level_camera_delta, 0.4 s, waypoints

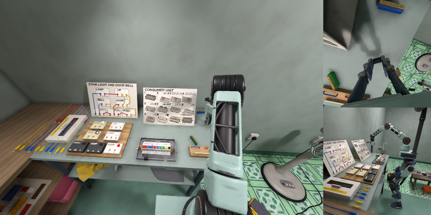R 372 646 580, 3 100 -3, 86 -1 52, 27. Base. Camera 696, 0 65 76, 100 0 0

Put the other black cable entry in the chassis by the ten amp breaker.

R405427422500519500489 B500500500
